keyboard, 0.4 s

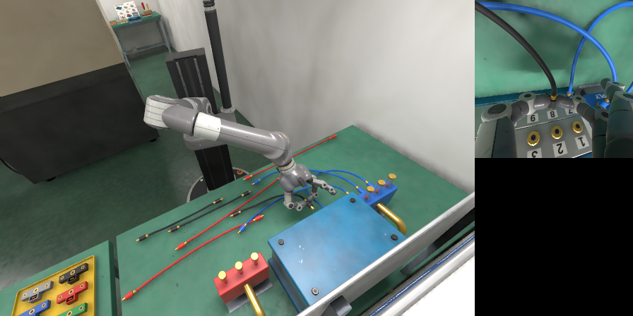R 179 722 465, 41 88 -26, 84 -25 48, 10, tips 0 -19 159, 30 94 176, 0 14 160, -30 95 176. Base. Camera 811, -9 70 71, 99 12 0

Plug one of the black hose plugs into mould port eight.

> d16 f30 s12 q1 x10
